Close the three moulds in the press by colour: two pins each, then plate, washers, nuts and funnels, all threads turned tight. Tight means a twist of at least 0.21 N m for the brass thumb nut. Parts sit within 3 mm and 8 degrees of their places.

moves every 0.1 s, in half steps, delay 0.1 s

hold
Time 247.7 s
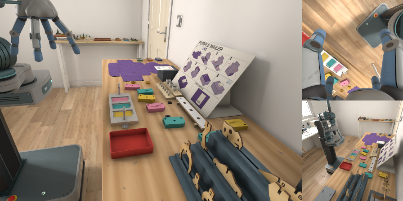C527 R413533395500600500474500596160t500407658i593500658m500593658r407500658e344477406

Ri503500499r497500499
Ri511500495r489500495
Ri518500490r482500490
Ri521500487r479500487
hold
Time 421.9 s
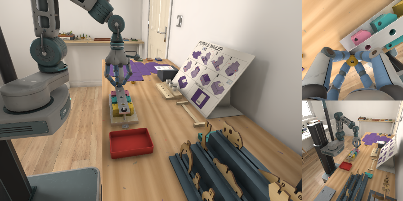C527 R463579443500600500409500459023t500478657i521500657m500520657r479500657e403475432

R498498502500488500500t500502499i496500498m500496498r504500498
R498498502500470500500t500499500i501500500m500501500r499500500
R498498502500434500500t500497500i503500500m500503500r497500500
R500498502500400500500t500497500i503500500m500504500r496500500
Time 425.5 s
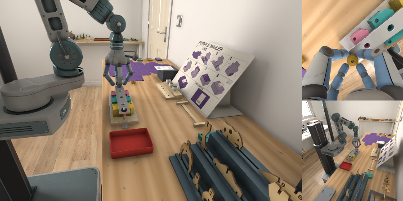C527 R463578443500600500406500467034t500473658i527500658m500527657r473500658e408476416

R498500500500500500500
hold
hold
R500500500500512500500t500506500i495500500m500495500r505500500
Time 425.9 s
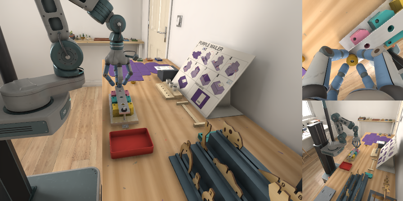C527 R463578443500600500406500466034t500473658i527500658m500527657r473500658e408476415

R500500500500528500500
R500500500500564500500t500506500i495500500r505500500
R500500500500598500500t500500499m500495500r505500500
R500500500500616500500t500504498m500499499r502500499
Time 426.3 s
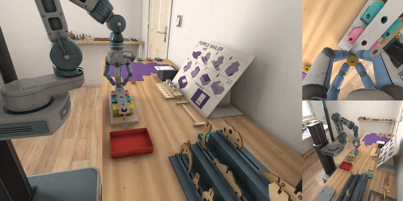C527 R463578443500600500400500499027t500477659i524500658m500523658r477500658e408476416

R498502500500620500500t500507497i492500497m500493497r507500497
R500502500500620500500t500512495i486500493m500488494r513500493
R498500500500620500500t500513495i483500492m500485493r516500492
R498500500500620500500i484500492
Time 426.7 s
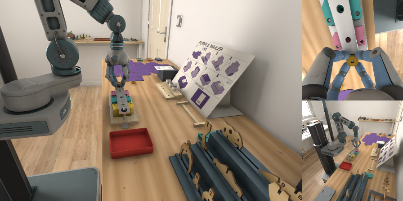C527 R464579443500600500434500575025t500478658i522500658m500522657r478500657e406476421

R498500498500620500500i485500493e492498524
R498500500500620500500
R498500500500620500500
R498500500500620500500
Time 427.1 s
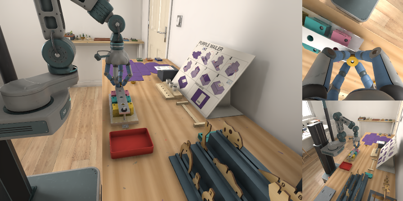C527 R464579443500600500516500599024t500478658i522500657m500522657r478500657e405475425

R498500500500620500500
R498500500502618500500
R498500500502618500500
R498500500500620500500
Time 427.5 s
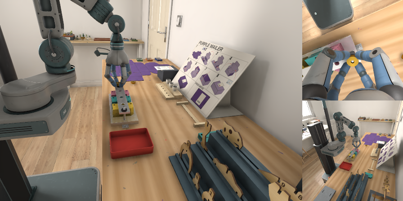C527 R464579443500600500586500552024t500478658i522500657m500522657r478500657e404475428

R498500500500620502500
R498500500502620500500
R498500500500620500500
R498500500500620500500
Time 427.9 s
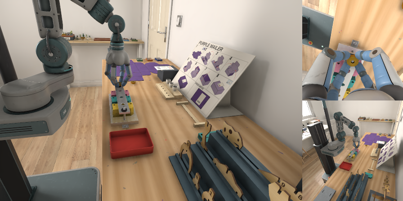C527 R464579443500600500595500468024t500478658i522500657m500522657r478500657e404475429

R498500500500620500500
R498500500500620500500
R498500500500618500500
R498500500500618500500
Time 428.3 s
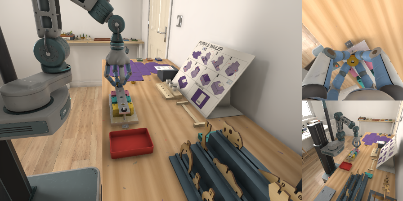C527 R464579443500600500536500407024t500478658i522500658m500522657r478500657e404475430

R498500500500620500500
R498500500500620500500
R498500500500620500500
R498500500500620500500
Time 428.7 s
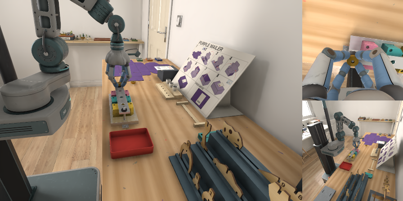C527 R464579443500600500452500412024t500478658i522500658m500522657r479500657e404475431

R498500500500612500500
R498500500500572500500
hold
hold
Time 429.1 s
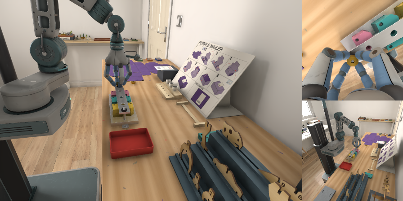C527 R464579443500600500409500459024t500478658i522500658m500522657r479500657e403475431

hold
R498498500t500506498i492500497m500493497r508500497
R498496500t500501500i499500500m500501500r499500500
R498494500t500498500i502500500m500502500r498500500
R500490500t500496500i504500500m500504500r496500500
R500474502500494500500t500493499i507500499m500507500r493500500
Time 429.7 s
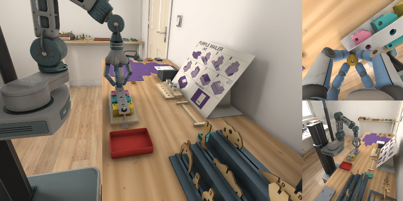C527 R463578443500600500409500459029t500475659i525500658m500524657r476500657e403475431

R502460508500486500500t500494499m500505500r494500500
R508466529500464500500t500497499i503500499r496500500
R516482552500442500500m500501500
R520498563500428500500e528506519
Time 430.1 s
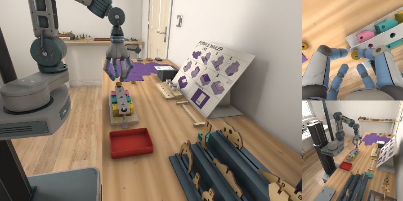C527 R464572447500600500418500443039t500470658i530500657m500528657r471500657e401475431

R518506562500424500500m500501500
R515510558500422500500
R517512556500422500500
R515514554500422500500
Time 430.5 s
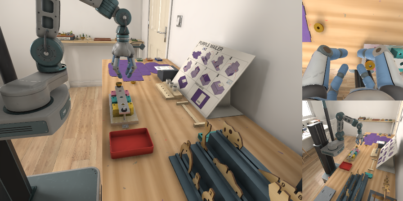C527 R468573460500600499461499408040t500470657i529500657m500529657r471500658e407476435

R514512552502424500500
R514512550502424500500
R516512550502422500500
R515514554502422500500
